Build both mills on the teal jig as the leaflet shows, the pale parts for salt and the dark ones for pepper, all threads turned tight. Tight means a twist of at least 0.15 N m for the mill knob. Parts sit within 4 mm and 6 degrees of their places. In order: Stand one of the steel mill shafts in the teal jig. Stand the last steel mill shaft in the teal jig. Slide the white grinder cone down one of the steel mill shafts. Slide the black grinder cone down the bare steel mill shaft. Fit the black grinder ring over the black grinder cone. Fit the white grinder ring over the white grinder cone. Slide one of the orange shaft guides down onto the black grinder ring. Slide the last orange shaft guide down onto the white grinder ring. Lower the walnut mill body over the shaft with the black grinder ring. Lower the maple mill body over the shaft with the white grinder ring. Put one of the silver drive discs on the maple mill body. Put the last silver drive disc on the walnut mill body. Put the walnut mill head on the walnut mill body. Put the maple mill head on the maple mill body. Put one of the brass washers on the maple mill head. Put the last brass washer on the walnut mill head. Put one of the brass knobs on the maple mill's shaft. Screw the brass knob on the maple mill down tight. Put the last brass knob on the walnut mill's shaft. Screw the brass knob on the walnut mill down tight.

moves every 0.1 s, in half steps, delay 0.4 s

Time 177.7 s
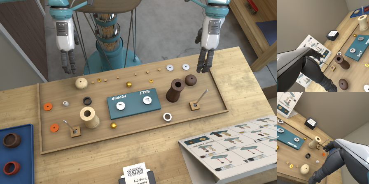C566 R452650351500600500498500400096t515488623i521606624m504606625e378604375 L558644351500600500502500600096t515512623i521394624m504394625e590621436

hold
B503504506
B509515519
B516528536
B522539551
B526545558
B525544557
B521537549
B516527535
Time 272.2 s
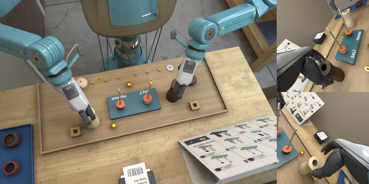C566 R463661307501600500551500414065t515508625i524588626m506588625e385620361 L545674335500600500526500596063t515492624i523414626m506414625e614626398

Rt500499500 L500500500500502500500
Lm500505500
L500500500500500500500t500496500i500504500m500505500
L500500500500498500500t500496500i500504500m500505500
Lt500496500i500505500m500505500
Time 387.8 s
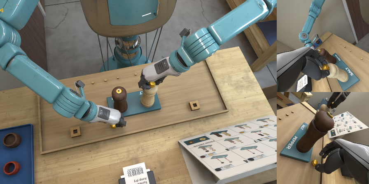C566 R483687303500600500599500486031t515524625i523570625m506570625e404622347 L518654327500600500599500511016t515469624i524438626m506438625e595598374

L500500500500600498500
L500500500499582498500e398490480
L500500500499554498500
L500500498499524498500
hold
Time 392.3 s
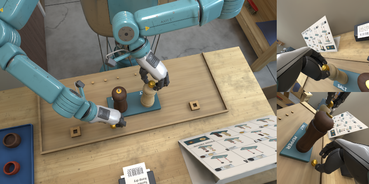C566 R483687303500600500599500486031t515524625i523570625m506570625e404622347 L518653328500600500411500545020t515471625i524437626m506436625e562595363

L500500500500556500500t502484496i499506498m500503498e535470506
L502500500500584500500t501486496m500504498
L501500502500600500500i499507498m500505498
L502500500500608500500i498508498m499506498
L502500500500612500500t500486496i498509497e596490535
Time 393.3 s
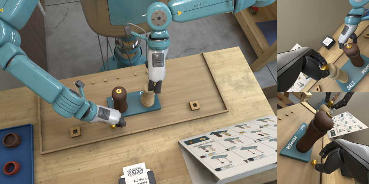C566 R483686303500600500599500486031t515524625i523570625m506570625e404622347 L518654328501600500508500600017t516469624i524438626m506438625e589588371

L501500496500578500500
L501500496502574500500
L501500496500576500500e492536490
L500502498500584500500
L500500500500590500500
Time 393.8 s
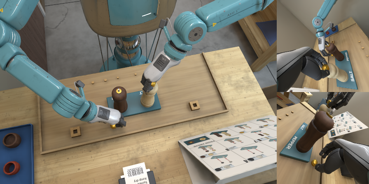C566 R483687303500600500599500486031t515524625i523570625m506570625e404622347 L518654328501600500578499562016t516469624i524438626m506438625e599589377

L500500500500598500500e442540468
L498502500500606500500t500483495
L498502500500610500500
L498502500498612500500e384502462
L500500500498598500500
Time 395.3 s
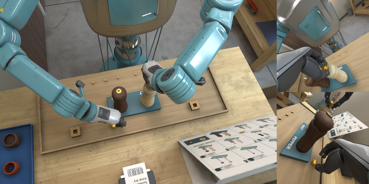C566 R483687303500600500599500486031t515524625i523570625m506570625e404622347 L518654327500600500546500411016t515469624i524438626m506438625e561603363

L502500500500478500500t500501500i500498500m500498500
L502500500498444500500t500501500i500498500m500498500e573500511
L502500500498410500500t500502500i500497500m500498500
L502500500500392500500t500504500i500494500m500495500e619496535
L502500500501388502500i500496500m500495500
L500500502500388502500e597474544
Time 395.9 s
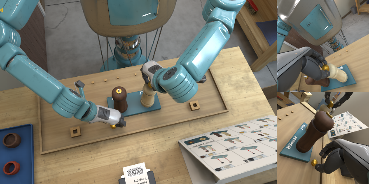C566 R483687303500600500599500486031t515524625i523570625m506570625e404622347 L518654327500600500558500418021t515472625i524436626m506436625e569603364

L500500502500390502500m500499500e575446540
L500498502500406502500m500501500
L500498502500422502500
L498500501500430502500t500499500e503432513
L500500502500434502500
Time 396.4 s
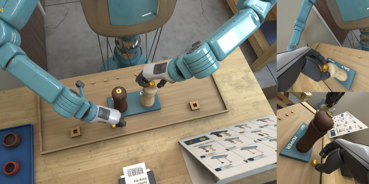C566 R483687303500600500599500486031t515524625i523570625m506570625e404622347 L518654327502600500600498502030t515476625i524431626m506430625e595596374

Re500500500 L499500504501434502500e494476501
L498500501502434500500e498522493
L499500498500428500500e491540486
L499500498500412500500
L499498498498398501500
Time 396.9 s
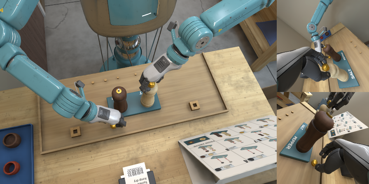C566 R483687303500600500599500486031t515524625i523570625m506570625e404622347 L518654328501600500576499566029t515475625i524431626m506431625e596582377

L498500500498390500500e425502462
L499500498500388500500
L499500498500388500500e406506465
L500500500500388498500
L500500502500388498500
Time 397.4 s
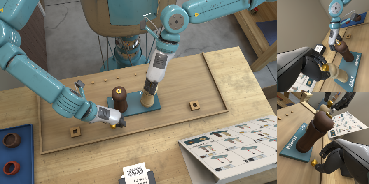C566 R483687303500600500599500486031t515524625i523570625m506570625e404622347 L518654328500600501507499600029t515475625i524431626m506431625e587588370

L498502501500402498500e426546484
L498502501500442498500
hold
L502500500
hold
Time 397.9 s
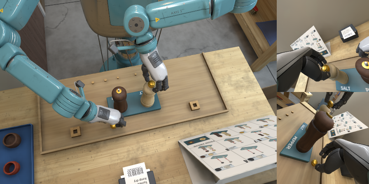C566 R483686303500600500599500486031t515524625i523570625m506570625e404622347 L518653327499600500419500558028t515475625i524431626m506431625e564594363

L500500500
Lt500498499i500503499m500501500
Lt500494499i500507499m500505500
L500500500500502500500t500494500i500506500
Lt500496500i500504500m500505500
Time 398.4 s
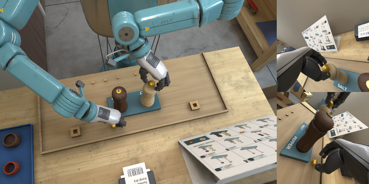C566 R483687303500600500599500486031t515524625i523570625m506570625e404622347 L518654328500600500410500545028t515475625i524431626m506431625e562596363

L500500500500500500500t500502500i500499500m500505500
L500502500500498500500m500505500
Lt501494499i499503499m500501499
L500500500500520500500t501486497i499507499m500502498
L500500500500548500500t501488497i499506499m500501499e532470505
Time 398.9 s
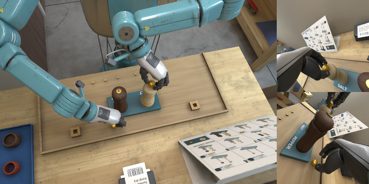C566 R483687303500600500599500486031t515524625i523570625m506570625e404622347 L518653328500600500411500545020t515471625i524436626m506437625e562596363

L502500500500576500500t501491498m500503499e551454512
L502500500502596500500t501490497i499506498m500504498
L502500500502608500500t500488497i499507498m500505498
L502502500500610500500t500486496i499508498m500505498
L502500500500612502500t500485496i498509498m500506498
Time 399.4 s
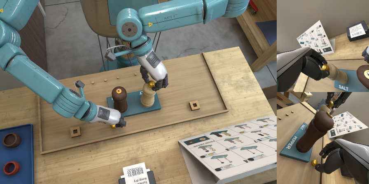C566 R483687303500600500599500486031t515524625i523570625m506570625e404622347 L518654328500600500429500570017t515469624i524437626m506437625e568591364

L502500500501612502500t501484495i498509497
L502502500502604500500e567500537
L502502500500592500500
L500502498501586502500
L501502496501580502500
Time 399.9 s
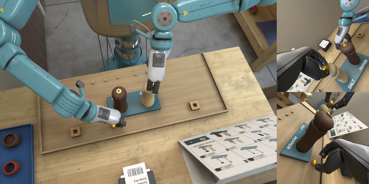C566 R483687303500600500599500486031t515524625i523570625m506570625e404622347 L518654328501600501522499598017t515469624i524437626m506438625e592590373

L501500496500576500500
L500500498500576500500e496532493
L500502498500580500500
L500502498500584500500
L500502500500592500500
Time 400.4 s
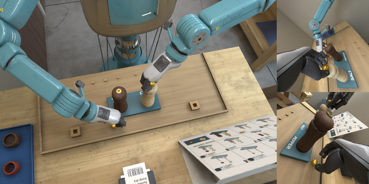C566 R483687303500600500599500486031t515524625i523570625m506570625e404622347 L518654328501600500584499554016t515469624i524437625m506438625e599591377

L500502500500602500500e427528462
L500502498500610500500
L499502498498614500500
L498502500498602500500
L500500500499584498500
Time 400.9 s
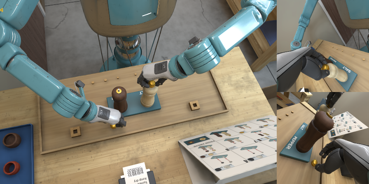C566 R483687303500600500599500486031t515524625i523570625m506570625e404622347 L518654328500600500597500476016t516469624i524437625m506438625e588602370

L500500500499556498500t499484495
L500500500499526498500
hold
hold
L500500498
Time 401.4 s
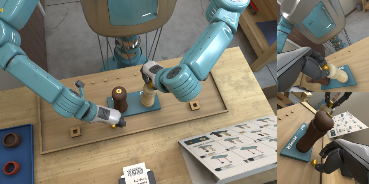C566 R483687303500600500599500486031t515524625i523570625m506570625e404622347 L518654328499600500549501413016t516469624i524437625m506438625e563604363

Le497492497
hold
hold
hold
Lt500492498i499505499m500503499
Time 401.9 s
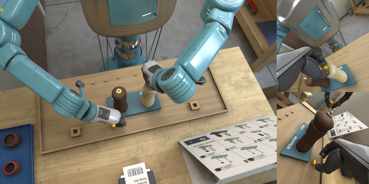C566 R483687303500600500599500486031t515524625i523570625m506570625e404622347 L518654327500600500547500412016t515469624i524437625m506438625e562603363

L500500500500498500500t500501500i500501500m500501500
L502500500500490500500i500499500m500499500
L502500500500478500500t500501500i500498500m500498500
L500500498498446500500t500501500i500497500m500497500
L500502498498414500500t500502500i500497500m500497500e600502520
L502500500500398500500t500504500i500496500m500496500
L501500502502394500500t500503500i500498500e606490538
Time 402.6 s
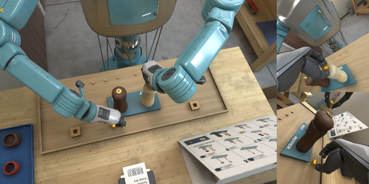C566 R483687303500600500599500486031t515524625i523570625m506570625e404622347 L518654327500600500551500414020t515471624i524436626m506437625e565603364

L500500502500392502500m500499500
L500498502500394502500
L500498502499408504500e552440533
L500500502500420502500
L500500502500426502500m500499500
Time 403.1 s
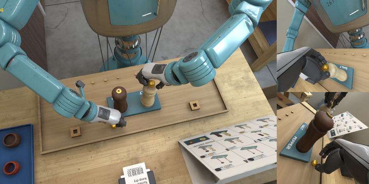C566 R483687303500600500599500486031t515524625i523570625m506570625e404622347 L518654327502600500598498478028t515475624i524431626m507432625e591601371

L500500502501430502500
L500498502502432500500e497478503
L498500501500432500500e499516496
L498500500500418500500e493532488
L499500498500402500500
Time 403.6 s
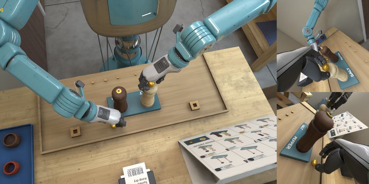C566 R483687303500600500599500486031t515524625i523570625m506570625e404622347 L518654328501600500584500554028t515475624i524431626m507432625e597584377

L499498496498394500500
L499498498498392500500e425502462
L499500498498392500500
L499500498500392500500e407504466
L498500500500394500500e404500473
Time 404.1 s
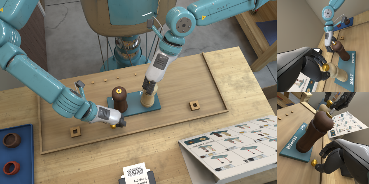C566 R483686303500600500599500486031t515524625i523570625m506570625e404622347 L518654328500600501525499597028t515475624i524431626m507431625e591589372

L498500500500394498500
L498500500500394498500
L500502502500398498500
L500500502500432498500
L500500502500474500500
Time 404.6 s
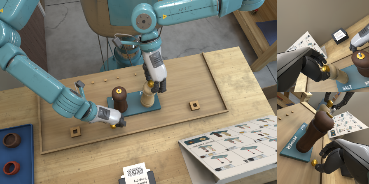C566 R483686303500600500599500486031t515524625i523570625m506570625e404622347 L518654327499600500433500575029t515475624i524431626m507431625e568590364

hold
hold
Lt501497500i500503500m500502500
L500500502t501495500i500506500m500505500
L501500502t500495500i500506500
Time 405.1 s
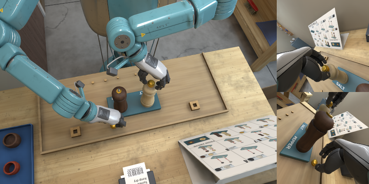C566 R483687303500600500599500486031t515524625i523570625m506570625e404622347 L518654328500600500403500524029t515475624i524431626m507431625e558595363

Lt500495500i500506500m500505500
Lt500501500m500505500
Lt500496499i499503499m500502499
Lt501486496i499506498m500504498
Lt502476492i498509496m499507496
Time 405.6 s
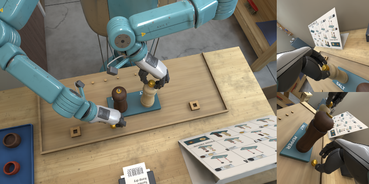C566 R483687303500600500599500486031t515524625i523570625m506570625e404622347 L518654328500600500403500524021t515471625i524436626m507435625e558595363

Lt502475491i498511496m499509496
Li498512496m499511496
Lt502478492
L500500500500504500500
L500500500500528500500m500511495
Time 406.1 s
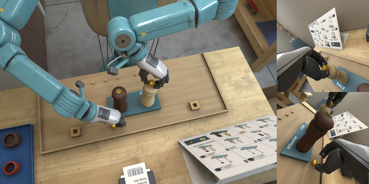C566 R483687303500600500599500486031t515524625i523570625m506570625e404622347 L518654328500600500403500524017t515469624i524438625m506437625e558595363

L500500500500554500500
L502500500500570500500
L502500500500576500500
L500500502500566500500e551480510
L500500502500554500500
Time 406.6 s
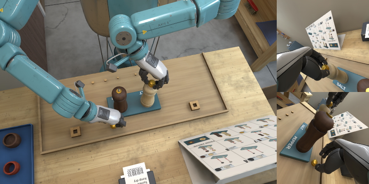C566 R483687303500600500599500486031t515524625i523570625m506570625e404622347 L518654328500600500410500543016t516469624i524439625m506437625e562594363

L500500500500546500500
L502500500500546500500t499478492m500510496
L502500500502546500500
L502500500502546500500
L500500500500544502500e539490516
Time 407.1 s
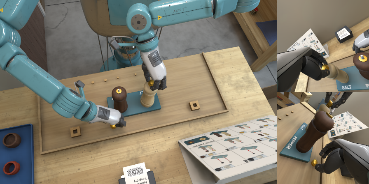C566 R483687303500600500599500486031t515524625i523570625m506570625e404622347 L518654328500600500447500585016t517469624i524439625m506437625e574590366

L500500500500544502500
L500500500500546500500
L502500500500546500500
L502500500500546500500t497478492
L500500500502546500500
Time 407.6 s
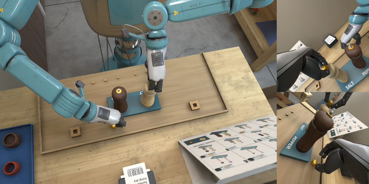C566 R483686303500600500599500486031t515524625i523570625m506570625e404622347 L518654328500600500487500599016t517469624i524439625m506437625e584588369

L500500500502546500500
L502500500500544500500e529494517
L502500500500532500500
L500500500500520500500
hold
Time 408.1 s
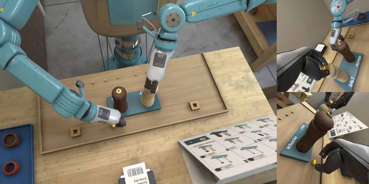C566 R483687303500600500599500486031t515524625i523570625m506570625e404622347 L518654328500600500529500596015t517469624i524439625m506437625e593589374

hold
hold
L500500500500520500500t497475490i497514495m500512495
L502500500500538500500t498474490
L502500500502546500500
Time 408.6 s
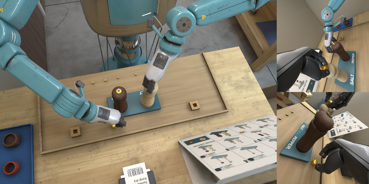C566 R483687303500600500599500486031t515524625i523570625m506570625e404622347 L518654328500600500544500590016t516469624i524439625m506438625e596588375

L502500500502546500500i498515495
L500500500500546500500
L500500500500548500500
L502500500500548500500
L502500500500546500500
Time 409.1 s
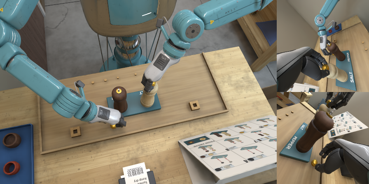C566 R483687303500600500599500486031t515524625i523570625m506570625e404622347 L518654328500600501569500573015t516469624i524438626m506439625e599589377

L502500500498538500500
L500500500498530500500
L500500500500518500500t496474490i496516494
hold
hold
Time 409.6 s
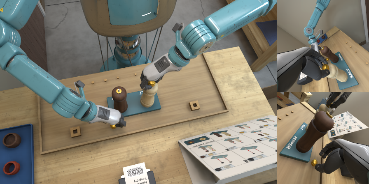C566 R483687303500600500599500486031t515524625i523570625m506570625e404622347 L518654328500600500591500540015t517469624i525438626m506439624e599594377

hold
R500518500 Lt497486496i499509497m500505498
R500534502 Lt501500500i501500500m500501500
R500538502501500502500 Lt500501500i500499500m500499500
R500530500 Lt499501500i499498500m500498500
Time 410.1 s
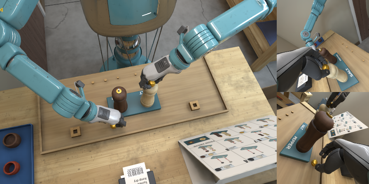C566 R483687303500600500599500486031t515524625i523570625m506570625e404622347 L518654328499600500594500534015t517469624i524438626m506439624e599596376

R502528500 Lt498501500i499498500m500497500
R500526500 L500498500t499502500i500498500m500497500
R500514500 L500484500t499507499i500493499m500493500
R500504500 L502472500t499505500i500495499m501493500e501476502
L508466502500492500500t499503500i499497499m501495500e508470508
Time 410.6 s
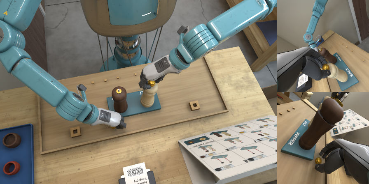C566 R483695303499600501599501486031t515524625i523570625m506570625e407626347 L518654328500600500594500533020t517471625i524435626m505437625e599595376

L516466502500480500500m501499500
L530472505500470500500t499500500i500501500
L539482507500464500500
L544488506500462500500
L544490506500462500500
